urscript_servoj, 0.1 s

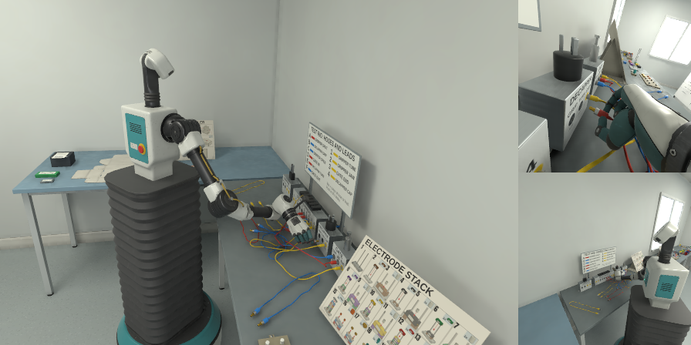R joints -7 40 74 -19 -90 140, 252 -683 41, 10 -54 -84, -65 -67 35, 2, tips 20 34 106, 19 56 108, 7 46 62, -10 43 56, -22 42 51. Torso joints 419. Base. Camera -866 -1222 846, 75 56 -37, 61 -79 4
servoj([-0.1221, 0.6912, 1.2898, -0.3381, -1.5641, 2.4406])
rq_move(250)
set_thumb([0.020, 0.034, 0.106])
set_index([0.019, 0.056, 0.108])
set_middle([0.007, 0.046, 0.062])
set_ring([-0.010, 0.043, 0.056])
set_little([-0.022, 0.042, 0.051])
set_torso([0.419])
set_base([0.000, 0.000, 0.0000])

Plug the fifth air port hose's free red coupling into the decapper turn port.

servoj([-0.1275, 0.7010, 1.2890, -0.3356, -1.5371, 2.4131])
rq_move(255)
set_thumb([0.021, 0.043, 0.101])
set_index([0.021, 0.047, 0.102])
set_middle([0.007, 0.046, 0.061])
set_ring([-0.010, 0.044, 0.056])
